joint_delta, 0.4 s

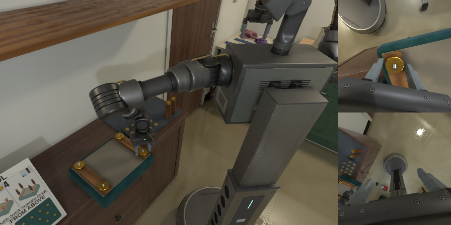R joints 159 8 -123 113 -40 55 -160, 381 -70 581, 0 0 -100, 0 -100 0, 110. L joints 90 115 -143 131 -45 -32 -69, 85 503 105, 0 0 -100, -31 95 0, 55. Torso joints 876. Base. Camera -652 525 970, 76 -14 -64, -14 -99 6

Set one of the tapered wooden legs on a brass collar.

L453512581534459514537500 B500500500
